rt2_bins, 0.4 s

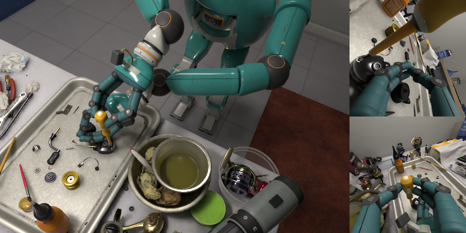R 785 -22 902, 83 -16 -53, -24 -97 -8, 16, tips 0 -18 145, 12 15 145, -12 15 146. L 796 -95 782, 81 -46 -35, 1 -60 80, 0, tips 0 7 145, 12 -1 145, -12 -2 146. Camera 1026 223 1375, -55 -20 -81, -46 88 9

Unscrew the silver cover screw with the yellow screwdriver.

0 128 129 128 127 128 71 253 128 128 128 128 128 128 128 128 128 128 128 128 128 128 128 255 128 128 128 128 128 128 128 128 128
